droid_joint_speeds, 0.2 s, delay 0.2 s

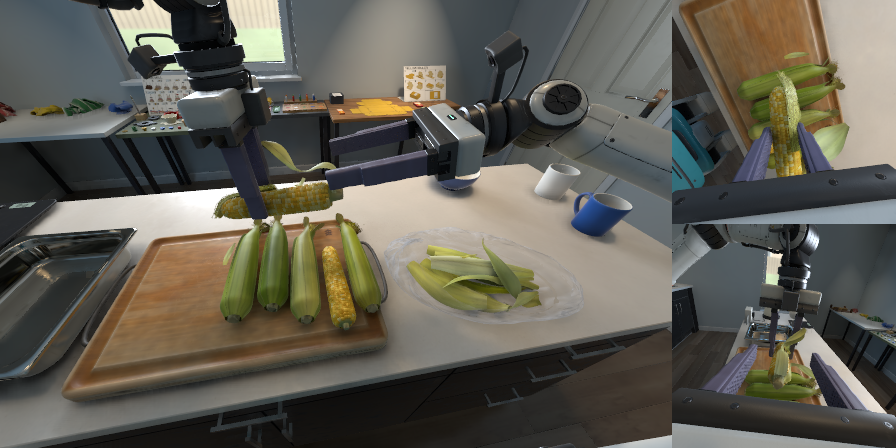R joints 84 69 -70 115 143 -41 -49, 454 -83 300, 22 95 -24, 97 -23 0, 90. L joints 135 8 -125 75 -36 80 125, 481 36 228, -2 -8 -100, 97 -22 0, 41. Torso joints 388. Base. Head -12 41. Camera 153 -17 450, 74 -16 -66, -21 -98 0

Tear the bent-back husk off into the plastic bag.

[0.02, -0.12, -0.05, 0.00, -0.13, 0.10, 0.11, 0.30, 0.00, -0.01, 0.00, 0.00, 0.00, 0.00, 0.01, 0.76, 0.000, 0.000, 0.000, 0.00, 0.00, 0.00]
